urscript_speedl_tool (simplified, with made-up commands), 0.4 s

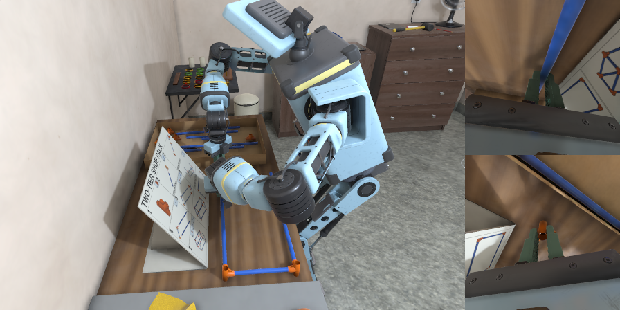R -77 715 1006, 0 100 1, 68 -1 73, 15. L -66 737 855, -3 86 51, -100 0 -6, 11. Base. Camera 770, -2 55 83, 100 3 0

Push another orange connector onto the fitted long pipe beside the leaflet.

right: speedl(in_tool([-0.003, 0.000, 0.010, 0.00, 0.00, 0.00]), a=5)
right: rq_move(255)
left: speedl(in_tool([0.003, -0.001, 0.008, 0.00, 0.02, 0.00]), a=5)
left: rq_move(254)
set_base([0.000, 0.000, 0.000])
